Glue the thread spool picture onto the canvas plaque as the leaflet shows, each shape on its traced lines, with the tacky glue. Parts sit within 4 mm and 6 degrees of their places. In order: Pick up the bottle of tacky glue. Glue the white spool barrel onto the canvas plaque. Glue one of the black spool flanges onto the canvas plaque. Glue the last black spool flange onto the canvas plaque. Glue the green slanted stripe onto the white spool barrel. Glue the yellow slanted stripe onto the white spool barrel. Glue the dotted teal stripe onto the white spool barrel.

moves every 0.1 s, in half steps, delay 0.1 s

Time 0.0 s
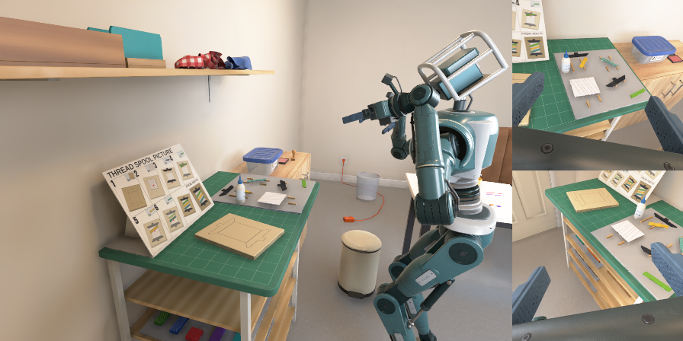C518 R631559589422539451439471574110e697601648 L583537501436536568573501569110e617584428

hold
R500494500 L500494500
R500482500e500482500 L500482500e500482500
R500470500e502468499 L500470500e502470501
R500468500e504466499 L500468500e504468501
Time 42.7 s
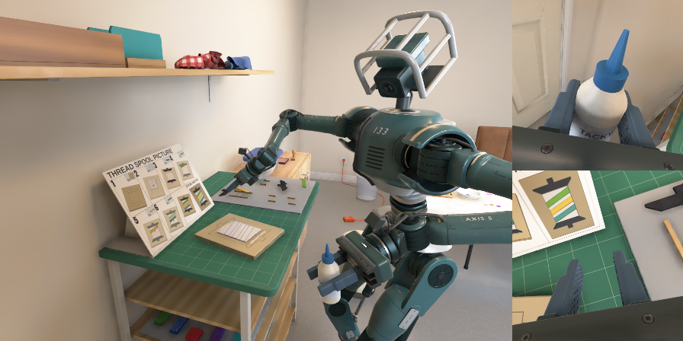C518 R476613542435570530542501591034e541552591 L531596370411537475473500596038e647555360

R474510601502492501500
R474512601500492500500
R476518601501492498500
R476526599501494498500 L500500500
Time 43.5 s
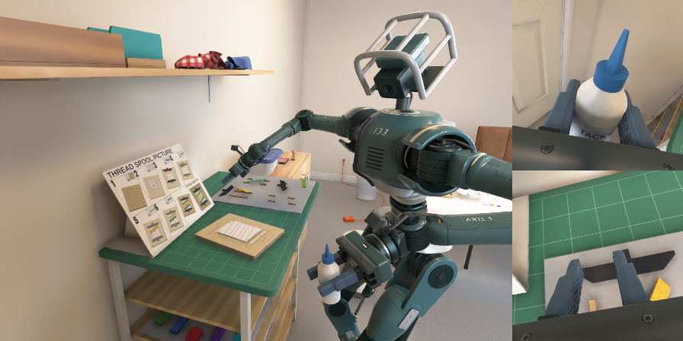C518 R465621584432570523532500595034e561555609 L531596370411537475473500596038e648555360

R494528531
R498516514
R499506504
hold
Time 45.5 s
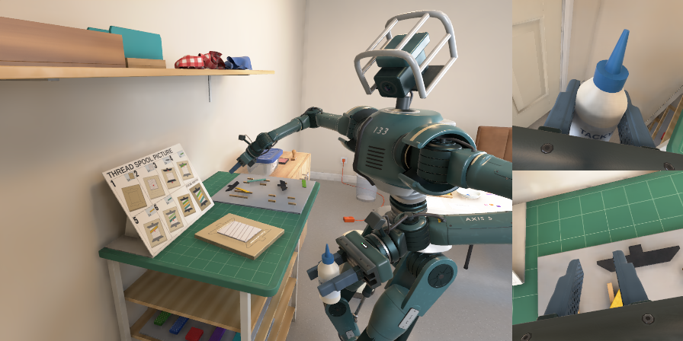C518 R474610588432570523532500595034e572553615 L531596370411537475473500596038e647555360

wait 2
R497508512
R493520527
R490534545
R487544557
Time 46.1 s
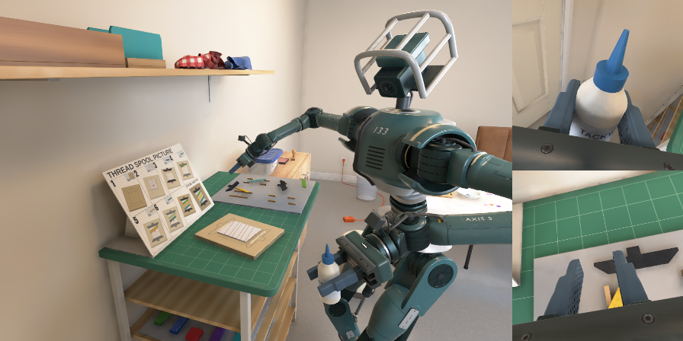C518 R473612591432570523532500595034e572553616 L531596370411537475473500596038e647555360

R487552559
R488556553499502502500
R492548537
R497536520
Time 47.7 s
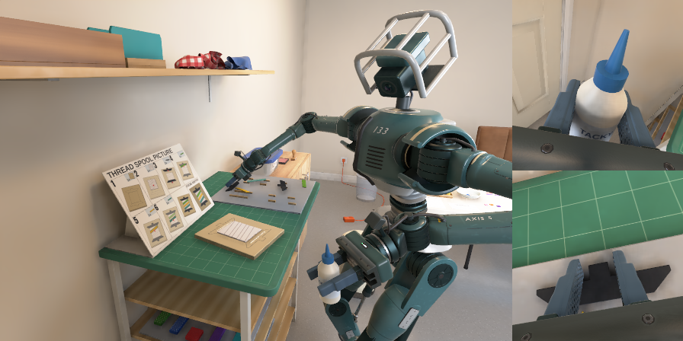C518 R467634606432570524533500595034e567558613 L531596370411537475473500596038e647555360

hold
R500502500500500500466
hold
hold
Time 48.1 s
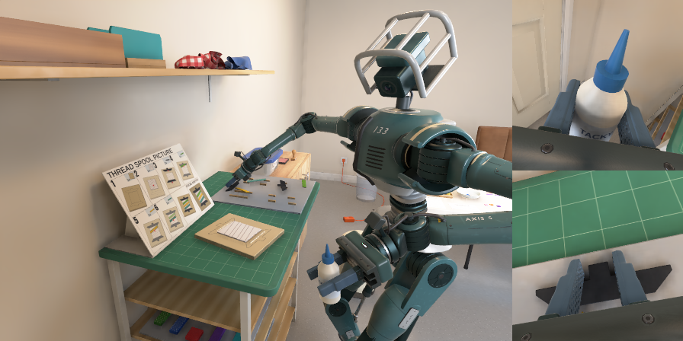C518 R467634606432570523533500595028e567559613 L531596370411537475473500596038e647555360

hold
hold
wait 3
R500498500
R500494500
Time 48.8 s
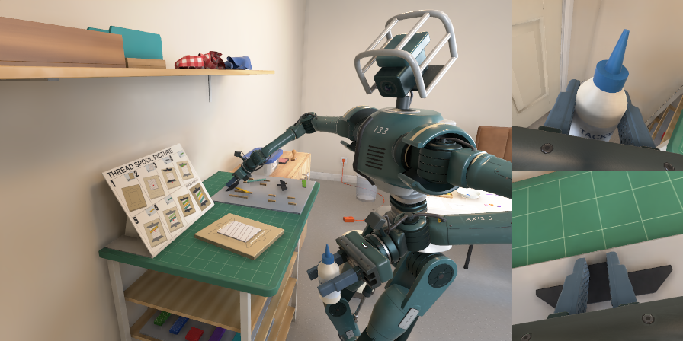C518 R467634606432570524533500595021e567559613 L531596370411537475473500596038e647555360

R500490500
R500484500
R502476492
R505468483
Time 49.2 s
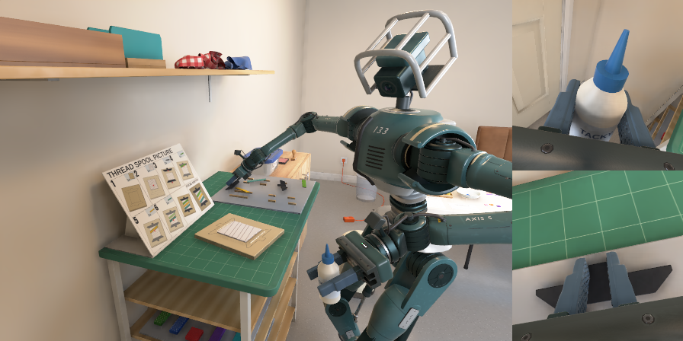C518 R467631606432570524533500594021e567558613 L531596370411537475473500596038e647555360

R513460464500502500500
R522454446
R531452428500504500500e505486503
R534458416500506500500e494486500
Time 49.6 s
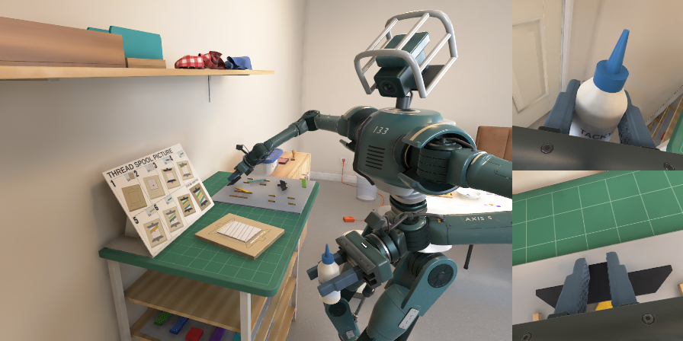C518 R471623598433570525534500594021e570556614 L531596370411537475473500596038e647555360

R534466408500506500500e482490491
R534474403500508500500e469494484
R528478400500508500500e453494473
R523484396500508500500e439496463
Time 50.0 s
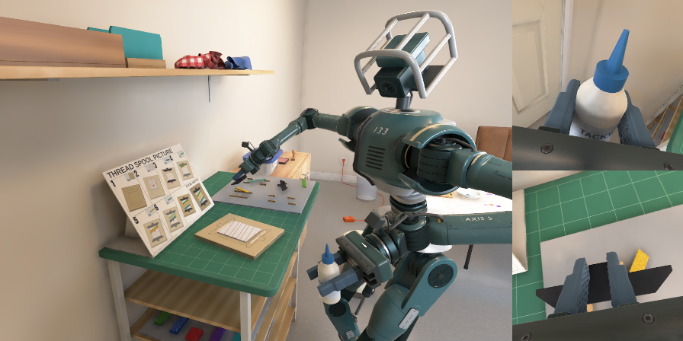C518 R479616578434569528539500592021e567554613 L531596370411537475473500596038e647555360

R515490394500508500500e430498453
R511496395500508500500e423498439
R503498393500508500500
R497500394500508500500
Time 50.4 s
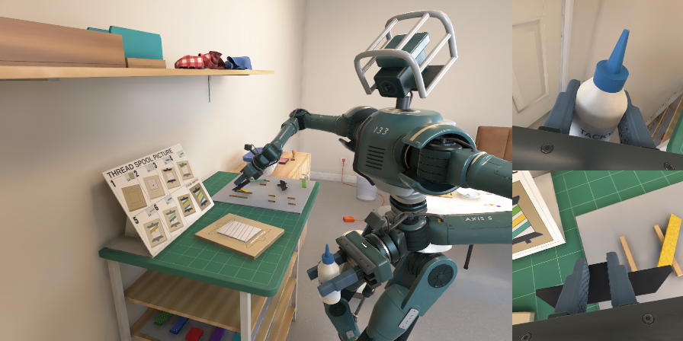C518 R482614555435569532544500590021e553553603 L531596370411537475473500596038e647555360

R488504394500508500500
R484508397500508500500e432506404
R475512398500508500500
R469514399500506500500
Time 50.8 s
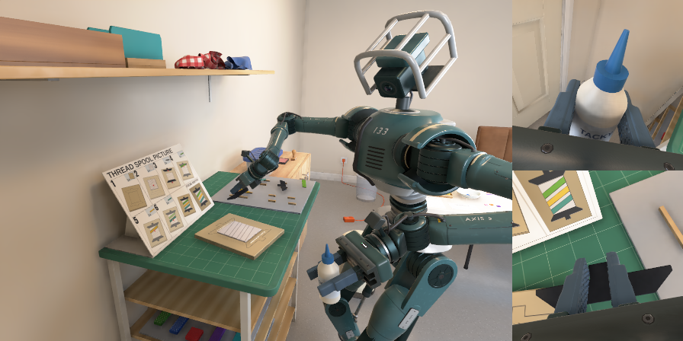C518 R479615533438570536550500587021e537555584 L531596370411538475473500596038e647555360

R464520402500506500500
R460524407499506502500
R464528416
R467528429498502501500
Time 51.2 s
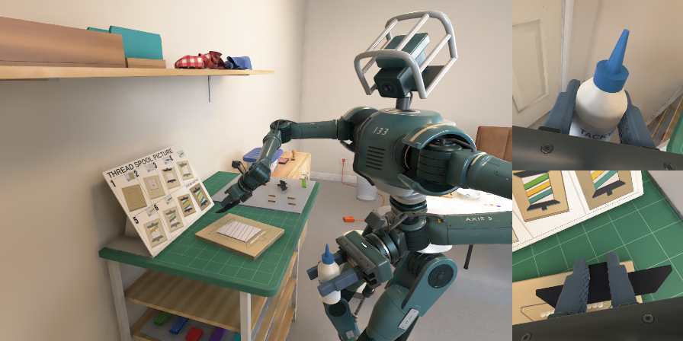C518 R472619513440570539554499584021e528560562 L531596370411538475473500596038e647555360

R474528448
R484524467
R493514486
hold
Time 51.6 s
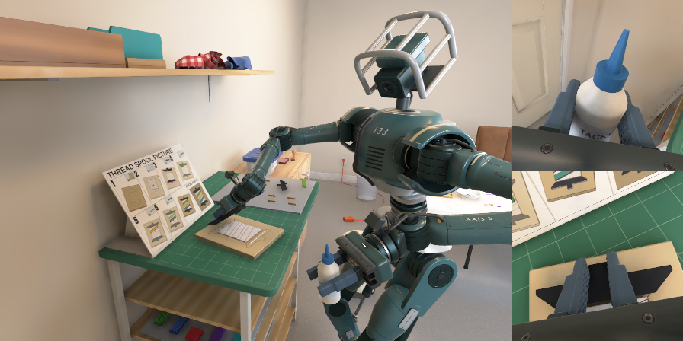C518 R467625502440570539555500584021e527564548 L531596370411538475473500596038e647555360

hold
R500500500
R500502500
R498514499502500501500
R496524499
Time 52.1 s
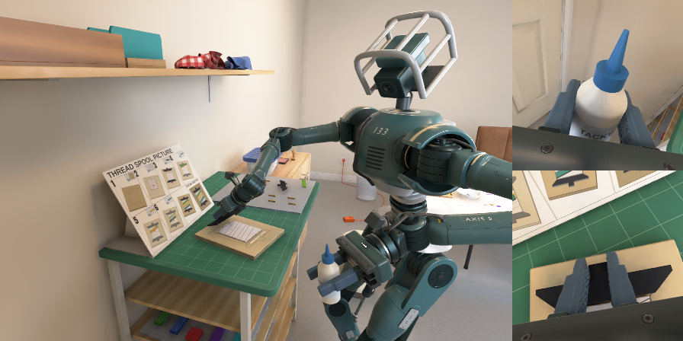C518 R467625502440570539555500584021e527565547 L531596370411537475473500596038e647555360

R499524498
R501518498
R502516499
R502514499
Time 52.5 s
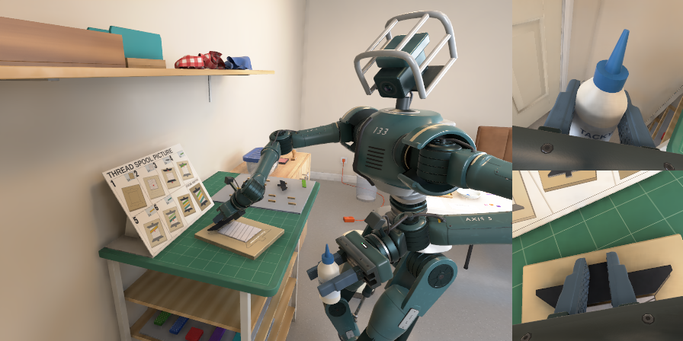C518 R467630502440569539555500584021e527568546 L531596370411537475473500596038e647555360

R500510500
R500506500
R500504500
R502504501500500500510
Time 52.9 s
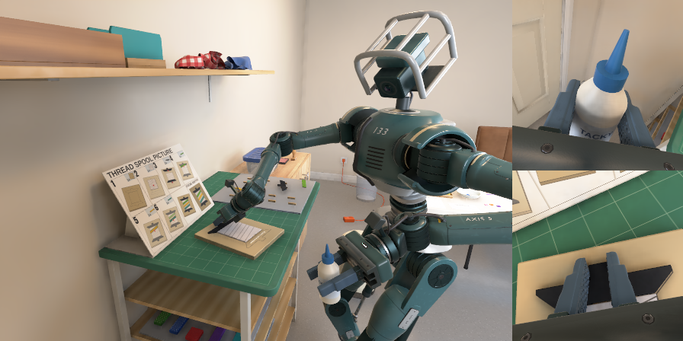C518 R467632502440569539555500584021e528569545 L531596370411537475473500596038e647555360

hold
R500502500
hold
hold
hold
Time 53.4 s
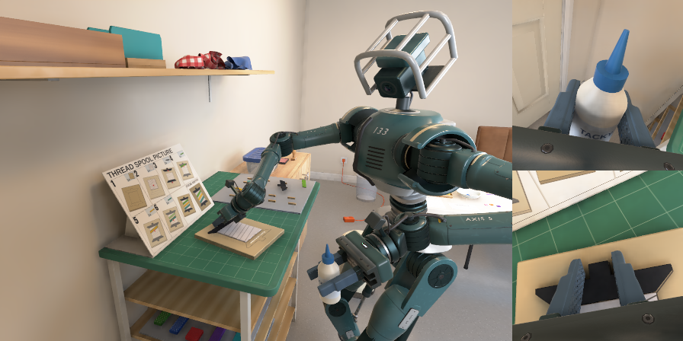C518 R467632502440569539555500584031e528569545 L531596370411537475473500596038e647555360

R500498500
R500494500
R499490502
R499486502500500500503
R502478509
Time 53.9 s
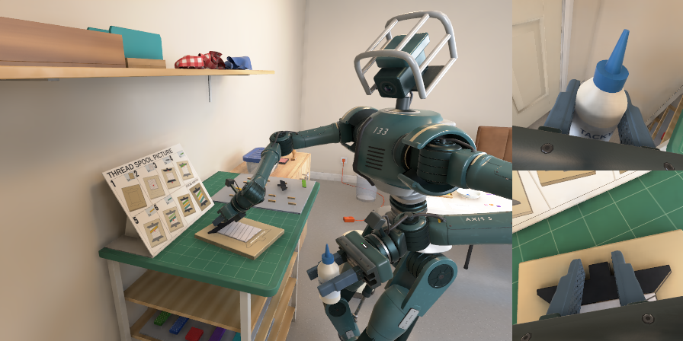C518 R467631502440569539555500584031e528568545 L531596370411537475473500596038e647555360

R507468520
R509458544500498500500e498464549
R508452564500496500500
R511456584500492500500
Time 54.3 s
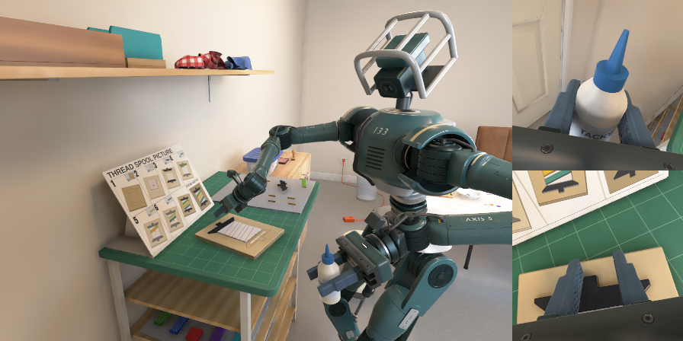C518 R468623508439569539554500584034e527564552 L531596370411537475473500596038e647555360

R516464597501490498500
R521470603501488498500
R527476602500486500500
R535484602500484500500
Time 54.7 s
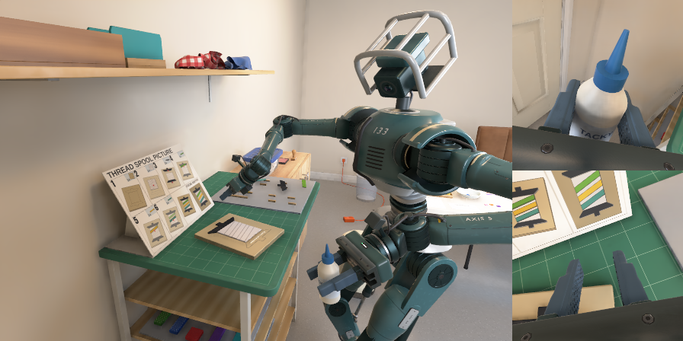C518 R472616529436569533546500589034e532557574 L531596370411537475473500596038e647555360

R540488601501484498500
R545494598501484498500e583484602
R549496596500482500500
R555500591500482500500
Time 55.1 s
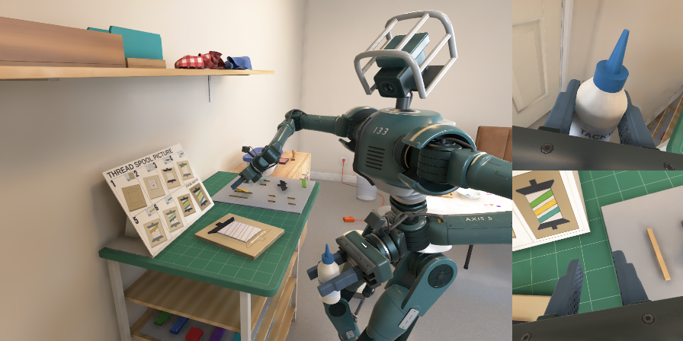C518 R481613550432569525535500594034e547553598 L531596370411537475473500596038e647555360

R559502590500482500500
R564506589500482500500
R568508586501482498500
R571512583501484498500
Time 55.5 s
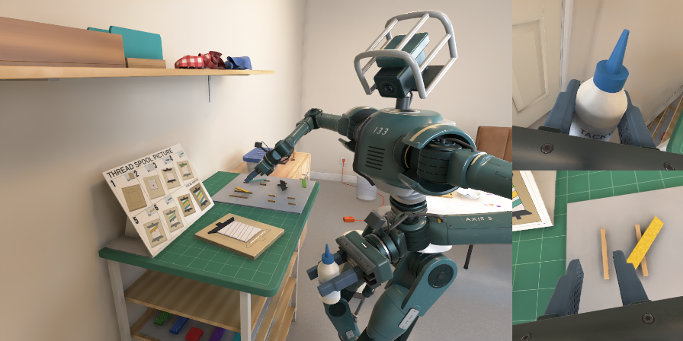C518 R494614569429569516521500598034e573554616 L531596370411537475473500596038e647555360

R572512579498484499500
R575516577498484499500
R577518576500484500500e648508495
R580524573500486500500e633500483
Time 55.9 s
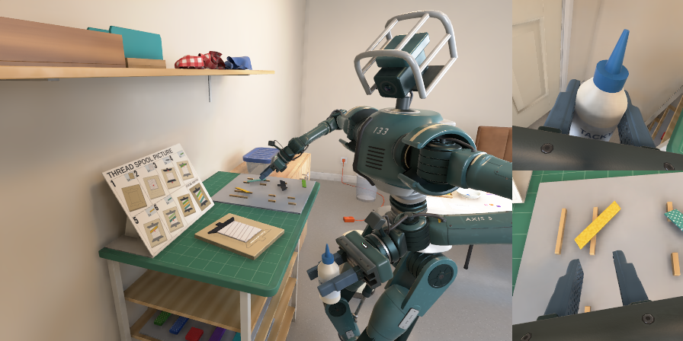C518 R510617586428569507509500600034e605556622 L531596370411537475473500596038e647555360

R579528570498486499500
R574532565500488500500
R564532556500492500500
R545530541
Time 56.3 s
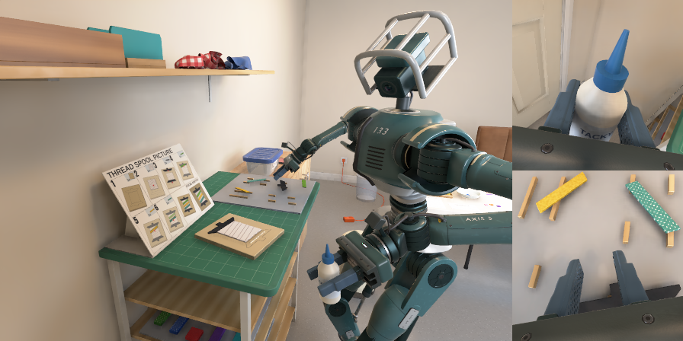C518 R526623600428569500500500600034e629553618 L531596370411537475473500596038e647555360

R528528528
R513518514
hold
hold
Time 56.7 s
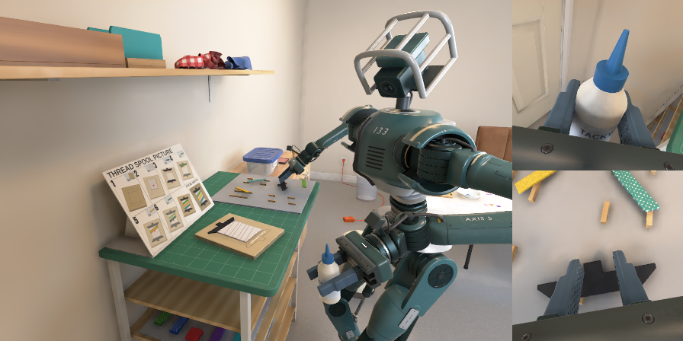C518 R531627605428569499499500600034e634550616 L531596370411537475473500596038e647555360

hold
R488506491
R482512483501502498500
R485516486
R496516493
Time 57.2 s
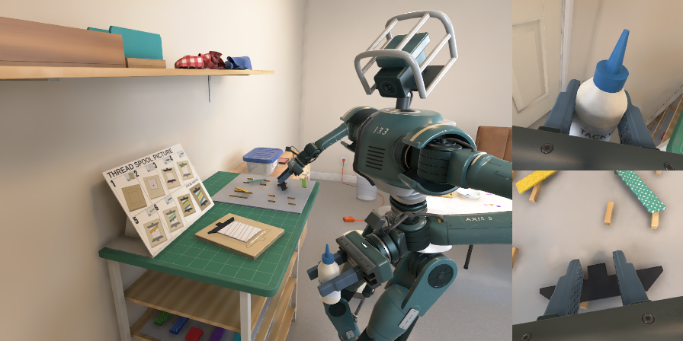C518 R529629603428570500500500600034e632553617 L531596370411537475473500596038e647555360

R500514500
R500510500
R500506500
hold
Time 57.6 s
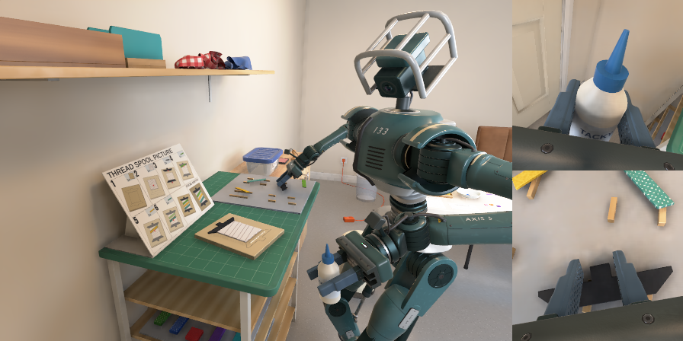C518 R528631602428570500500500600034e631556617 L531596370411537475473500596038e647555360

hold
R499500502500500500466
hold
R500500500
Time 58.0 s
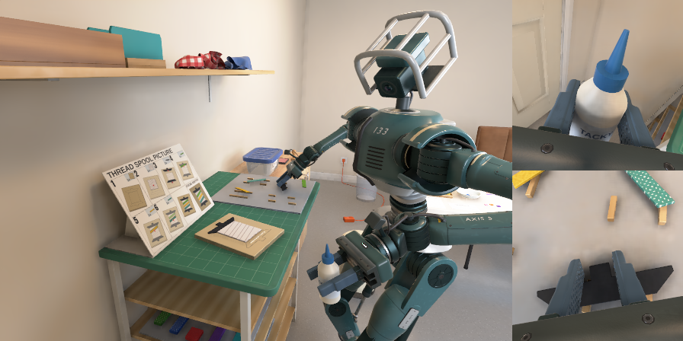C518 R528632603428570500500500600028e631556617 L531596370411537475473500596038e647555360

hold
hold
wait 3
R500496500
R500494500
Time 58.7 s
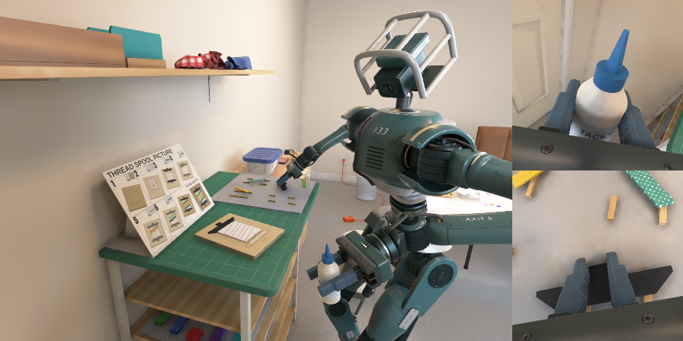C518 R528632602428570500500500600021e631556617 L531596370411537475473500596038e647555360

R500490500
R501486498
R498480491
R495472478500498500500
